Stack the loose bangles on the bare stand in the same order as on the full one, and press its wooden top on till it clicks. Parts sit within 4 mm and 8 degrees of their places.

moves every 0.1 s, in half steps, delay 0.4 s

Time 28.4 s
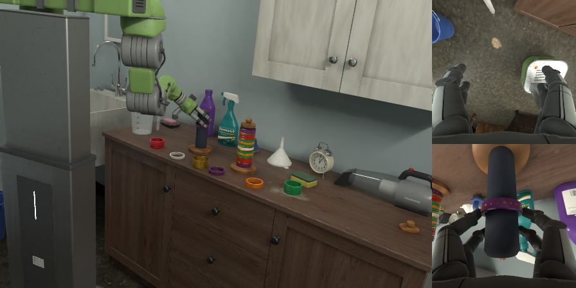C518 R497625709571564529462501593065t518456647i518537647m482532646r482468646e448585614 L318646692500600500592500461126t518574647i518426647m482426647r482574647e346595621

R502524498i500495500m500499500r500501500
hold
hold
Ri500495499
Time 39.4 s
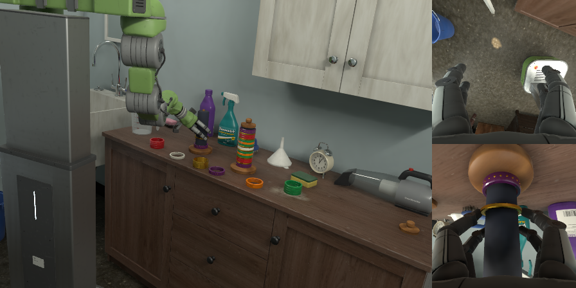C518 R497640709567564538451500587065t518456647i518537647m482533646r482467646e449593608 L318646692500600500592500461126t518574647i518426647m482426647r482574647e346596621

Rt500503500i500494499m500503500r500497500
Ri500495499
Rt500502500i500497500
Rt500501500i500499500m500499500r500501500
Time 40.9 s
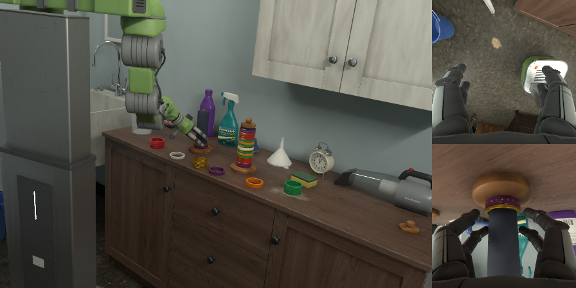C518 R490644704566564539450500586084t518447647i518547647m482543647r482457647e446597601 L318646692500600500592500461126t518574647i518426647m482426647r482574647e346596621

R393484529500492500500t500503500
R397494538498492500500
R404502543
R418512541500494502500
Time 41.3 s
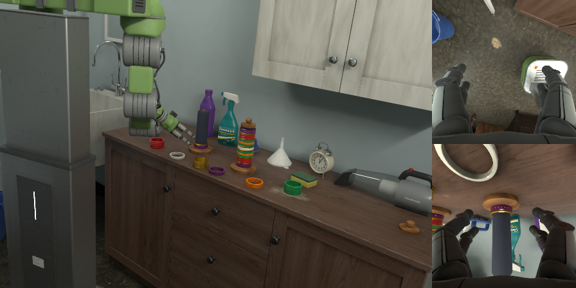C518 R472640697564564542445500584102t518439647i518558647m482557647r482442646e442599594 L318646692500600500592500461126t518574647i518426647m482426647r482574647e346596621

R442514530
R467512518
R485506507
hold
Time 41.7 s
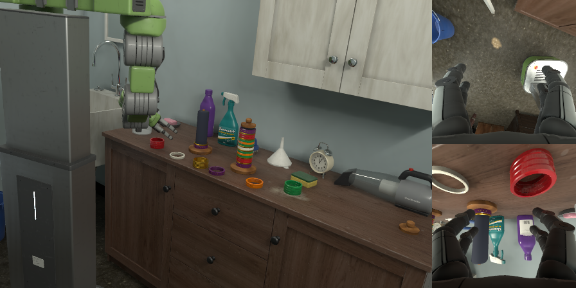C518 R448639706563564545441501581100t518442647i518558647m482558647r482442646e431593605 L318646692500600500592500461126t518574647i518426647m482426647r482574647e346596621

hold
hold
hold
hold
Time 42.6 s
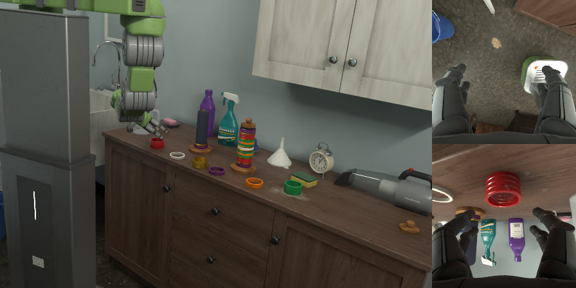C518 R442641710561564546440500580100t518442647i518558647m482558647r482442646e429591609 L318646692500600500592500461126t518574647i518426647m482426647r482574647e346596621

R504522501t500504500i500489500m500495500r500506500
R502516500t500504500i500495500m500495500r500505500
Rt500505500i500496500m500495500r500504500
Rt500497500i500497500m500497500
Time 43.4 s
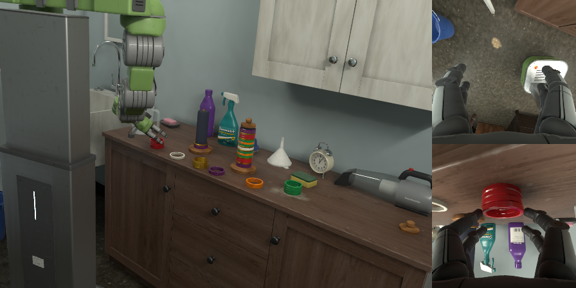C518 R443648712561564546440500580068t518457647i518541646m482541647r482460646e429591611 L318646692500600500592500461126t518574647i518426647m482426647r482574647e346596621

Rt500509500i500488499m500497500r500503500
Rt500507500i500491499m500503501r500497501
Rt500504500i500493500m500507502r500493502
R501486496i500494499m500507501r500493501
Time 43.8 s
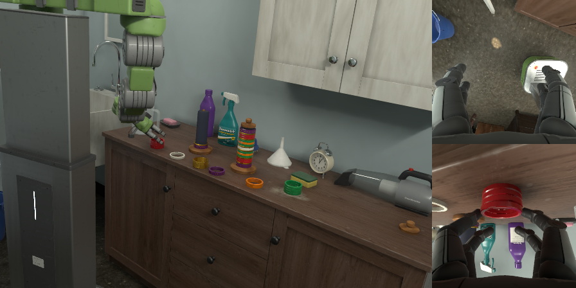C518 R443648712561564546440500580064t518456646i518536646m482526645r482474645e429591611 L318646692500600500592500461126t518574647i518426647m482426647r482574647e346596621

R504470497t500503500i500495500m500506501
R510442498r500496500
R518420497t500502500r500497501
R532404494i500495499m500502500
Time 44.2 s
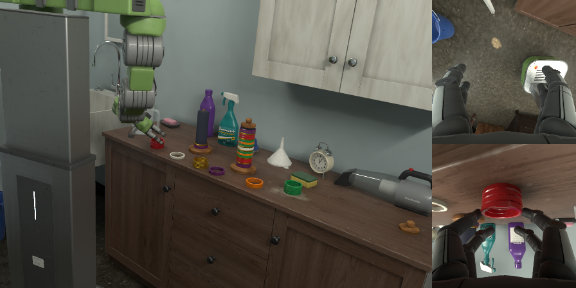C518 R443647712561564546440500580065t518456647i518537647m482529646r482472646e429591611 L318646692500600500592500461126t518574647i518426647m482426647r482574647e346596621

R546398494500500498500
R556398496t500503500m500501500
R562402495t500505499i500494499m500498499r500503499
R568408494t500507499i500492499m500496499r500504499
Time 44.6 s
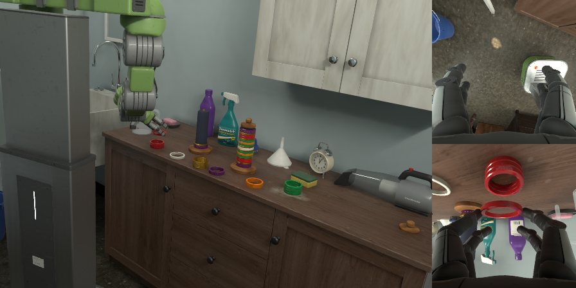C518 R445635711561565546439500580065t518456647i518537647m482533647r482468646e430591609 L318646692500600500592500461126t518574647i518426647m482426647r482574647e346596621

R574412493r500504499
R580418494t500505500i500493499m500499500r500501500
R588426495t500503500i500494499m500501500r500499500
R596440493m500502500r500498500
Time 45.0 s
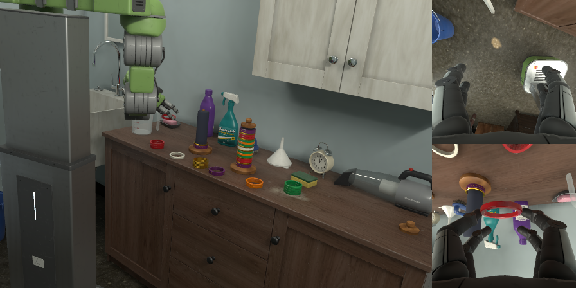C518 R457615711561564546439500579065t518456646i518537647m482533646r482468646e435588607 L318646692500600500592500461126t518574647i518426647m482426647r482574647e346596621

R602458492i500495500m500503501r500497501
R599486495t500503500i500496500
R586512495
R562524495502500500500t500502500m500501500r500499500
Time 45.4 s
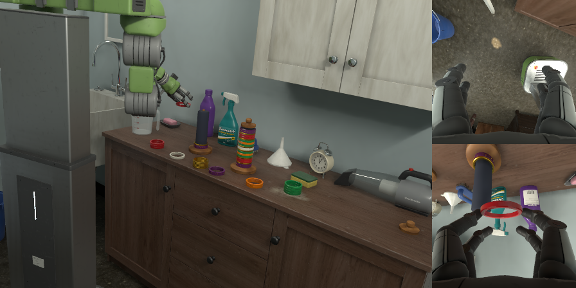C518 R474599710561564546439500580065t518456646i518537647m482531646r482470646e441585608 L318646692500600500592500461126t518574647i518426647m482426647r482574647e346596621

R536520496
R514510498
R504504497t500503500
Rt500504500i500494499m500498500r500502500
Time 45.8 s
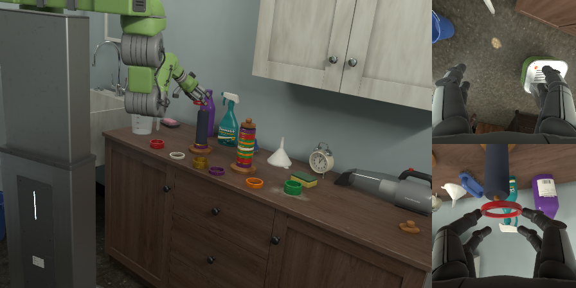C518 R494597709561564546440501580065t518456646i518537647m482534647r482467647e449584608 L318646692500600500592500461126t518574647i518426647m482426647r482574647e346596621

Rt500505500
Ri500493499
Rt500504500i500494500
Rt500503500i500495500m500501500r500499500
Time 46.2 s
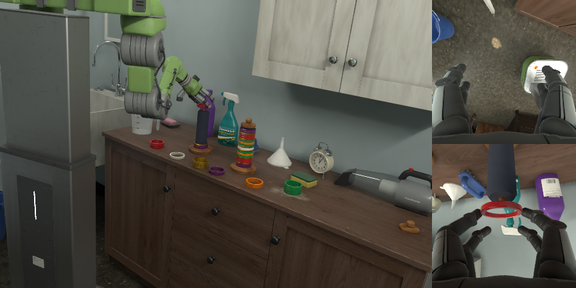C518 R496600709561564547439500580065t518456646i518537647m482534646r482467647e451586608 L318646692500600500592500461126t518574647i518426647m482426647r482574647e346596621

hold
Ri500496499m500502500r500498500
Rt500502500
hold
Rt500503500
Rt500505500i500494500m500498500r500502500
Ri500492499m500496499r500504499
Rt500506499
Rt500504500i500494500m500499500r500501500
R500508498t500503500m500502500r500498500
R500520498i500495499
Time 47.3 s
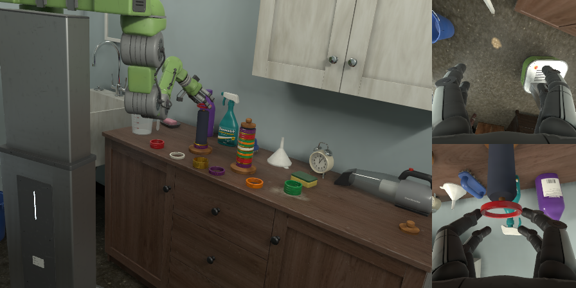C518 R496600709561564547439500580065t518456647i518537647m482534646r482467647e451586608 L318646692500600500592500461126t518574647i518426647m482426647r482574647e346596621

R500532498i500495499m500502500r500498500
R502538498t500503500i500496499r500498500
R501548496r500499500
R501558496t500504500i500494499m500499500r500501500
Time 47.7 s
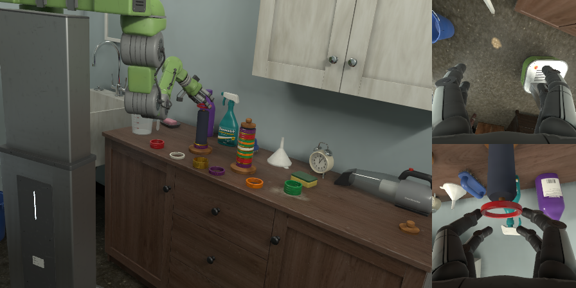C518 R496601709561564546439500580065t518456647i518537647m482532646r482469646e451587607 L318646692500600500592500461126t518574647i518426647m482426647r482574647e346596621

R501576496t500505500i500493499m500498500r500502500
R500590498t500506500r500503500
R500600498t500505500r500502500
R500600498t500504500i500494500m500501500r500500501
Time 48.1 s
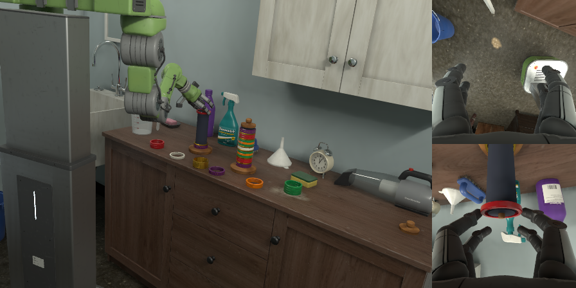C518 R496608709561564546439500580065t518456647i518537647m482533646r482468646e451589606 L318646692500600500592500461126t518574647i518426647m482426647r482574647e346596621

R501586496t500503500i500495500r500498500
R501568496m500502500
R501546496i500495500r500498500
R501530496t500502500
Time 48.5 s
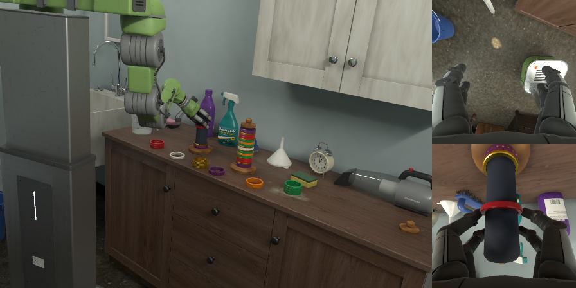C518 R496627709561564546440500580065t518456647i518537646m482532646r482470646e450594604 L318646692500600500592500461126t518574647i518426647m482426647r482574647e346596621

R500512498t500503500
Rr500501500
Rt500504500i500494499m500499500
R502498498r500502500
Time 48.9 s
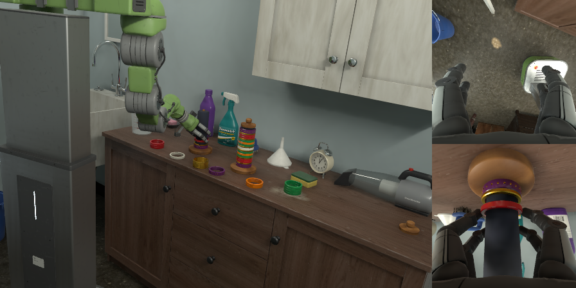C518 R496643709561564546439500580065t518456647i518537647m482533646r482468646e450597603 L318646692500600500592500461126t518574647i518426647m482426647r482574647e346596621

Rt500503500i500495499r500501500
R502500498t500501500i500499500r500499500
Rt500499500i500501500m500501500
Ri500502500m500502500r500497500
R499498496t500498500i500502500m500503500r500497500
R492496491t500497500i500503500m500504500r500496500
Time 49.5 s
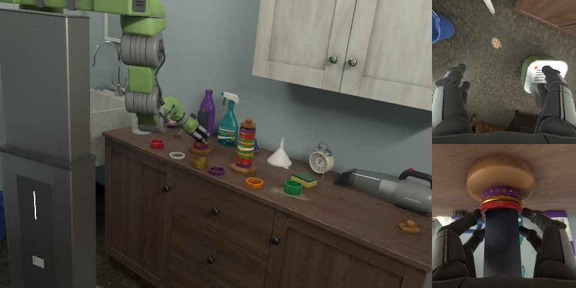C518 R496644709561564547439500580065t518456647i518537647m482533646r482469646e450597603 L318646692500600500592500461126t518574647i518426647m482426647r482574647e346596621

R483492483t500494500i500507500m500508500r500492500
R466488467t500490500i500513500m500517501r500482500
R451486452t500486500i500517500m500521501r500479500
R437486444t500490500r500483500
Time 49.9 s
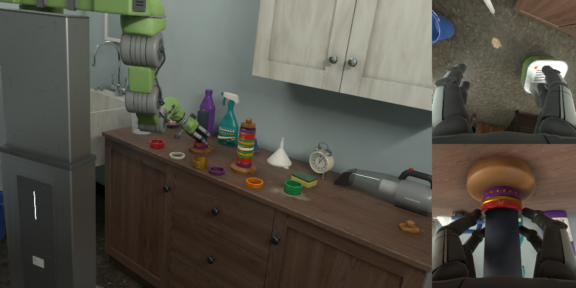C518 R496644709561564547439500580068t518454647i518539647m482534646r482467646e450598603 L318646692500600500592500461126t518574647i518426647m482426647r482574647e346596621

R429486443t500496500
R416486462t500502500
R407488488
R401490513
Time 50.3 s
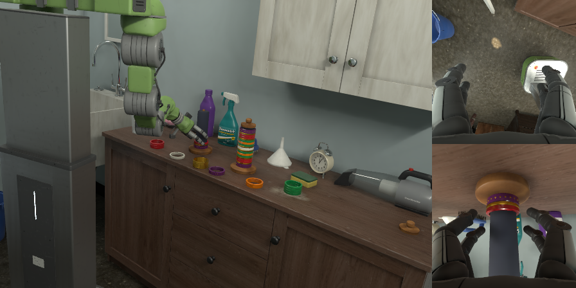C518 R489642703561564547439500579091t518444647i518551647m482549647r482451647e448600597 L318646692500600500592500461126t518574647i518426647m482426647r482574647e346596621

R402494530
R405500537498500502500
R407508539
R419514539
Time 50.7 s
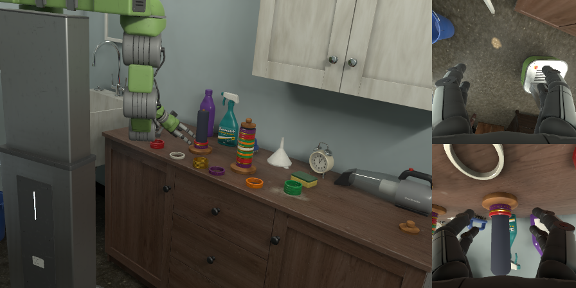C518 R472639696561564547439500579100t518441647i518558647m482557647r482442647e443602590 L318646692500600500592500461126t518574647i518426647m482426647r482574647e346596621

R433516534
R456514524
R472510515
R489506506
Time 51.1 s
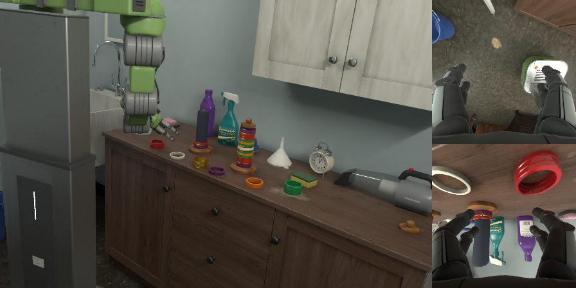C518 R452640704561564546440500580100t518442647i518558647m482557647r482442647e435598600 L318646692500600500592500461126t518574647i518426647m482426647r482574647e346596621

hold
hold
hold
hold
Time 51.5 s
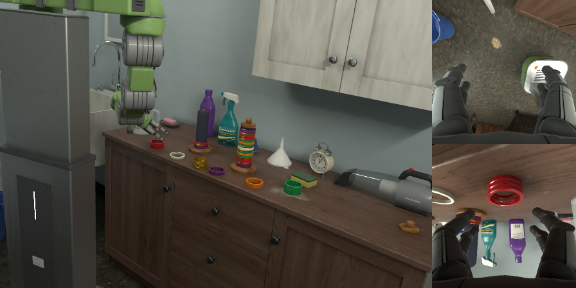C518 R441643710561564546440500580100t518442647i518558647m482558647r482442647e429593609 L318646692500600500592500461126t518574647i518426647m482426647r482574647e346596621

hold
hold
R506508501t500507500i500496500m500495500r500505500
R511520506502502498500t500513500i500490500m500490500r500511500
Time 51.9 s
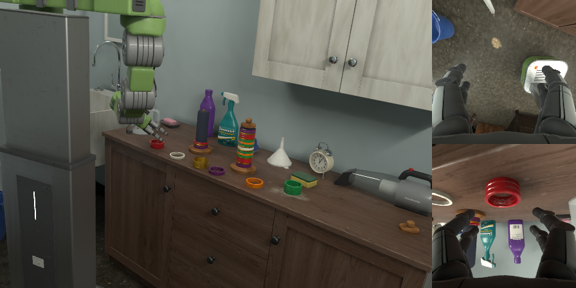C518 R441643710561565546439500579100t518442647i518558647m482558647r482442647e429593608 L318646692500600500592500461126t518574647i518426647m482426647r482574647e346596621

R511526506i500489500m500489500r500512500
R509526505500500500500t500507500i500489500m500489500r500512500
R506524501t500503500i500489500m500490500r500510500
R504516499t500503500i500496500m500496500r500505500
R501508496t500505500i500495500m500495500r500504500
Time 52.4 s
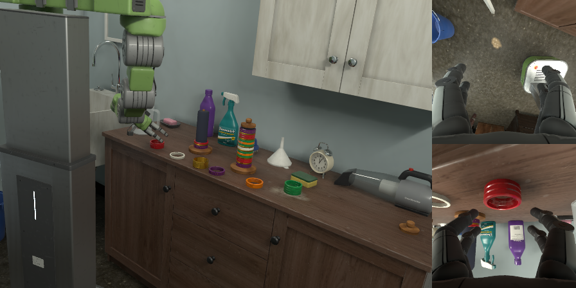C518 R443647711562564546440500580081t518453647i518550647m482549647r482451647e429592610 L318646692500600500592500461126t518574647i518426647m482426647r482574647e346596621

Rt500497500r500503500
Rt500502500i500489499m500489499r500510499
Rt500506499i500484498m500485498r500516498
Rt500510499i500484498m500485498r500515498
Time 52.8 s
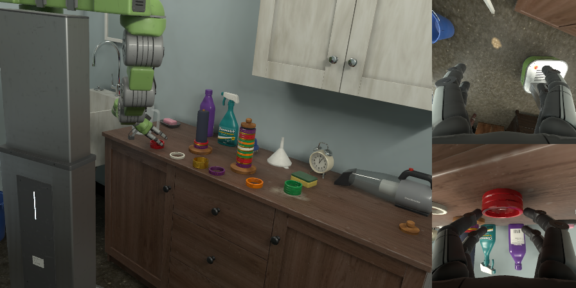C518 R443651712561564546440500580070t518456647i518542647m482542647r482459647e429592611 L318646692500600500592500461126t518574647i518426647m482426647r482574647e346596621

Rt500512499i500484498m500488498r500512498
Rt500509499i500487498m500496499r500504499
Rt500507500i500490499m500502501r500498501
R502496498t500504500i500493499m500507502r500494502
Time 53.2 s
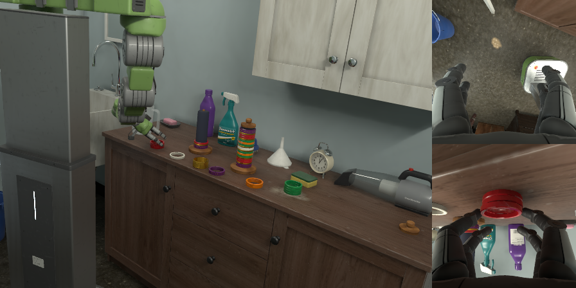C518 R443651712561564546440500580065t518456647i518537647m482530646r482471646e429592611 L318646692500600500592500461126t518574647i518426647m482426647r482574647e346596621

R502486498i500494499m500507501r500493501
R502468498t500503500i500495499m500506501r500494501
R510442498500504500500
R520418497500506500500i500495499m500503500
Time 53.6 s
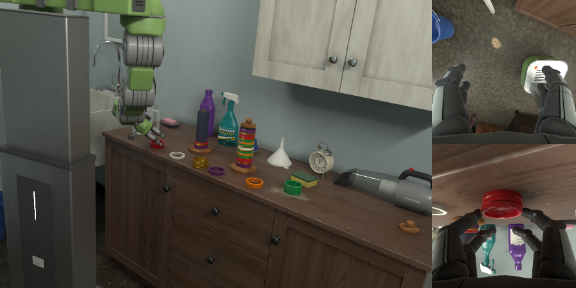C518 R443651712561564546440500580064t518457647i518537647m482524645r482476645e429592611 L318646692500600500592500461126t518574647i518426647m482426647r482574647e346596621

R534402496500508500500t500502500r500498500
R546398494500510500500i500496500
R556396494500512500500m500501500
R562400495500512500500
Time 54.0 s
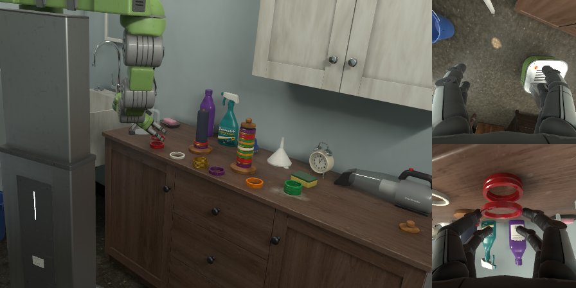C518 R445640712562564545441500581065t518456647i518538647m482531646r482470646e430592610 L318646692500600500592500461126t518574647i518426647m482426647r482574647e346596621

R568404496500514500500t500504500i500494499m500499500r500501500
R572408495500514498500i500493499m500498500r500502500
R578414494500514498500i500494499
R586422493500512500500t500503500i500495500m500499500r500501500
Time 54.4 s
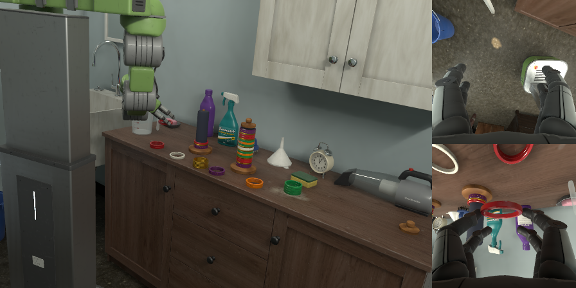C518 R454621711564564541446500584066t518456647i518538647m482533646r482468646e433590610 L318646692500600500592500461126t518574647i518426647m482426647r482574647e346596621

R596434493500512500500i500496500m500501500r500499500
R602452492500512500500t500502500
R598482493500510498500m500502500
R588508495500508498500i500496499r500499500
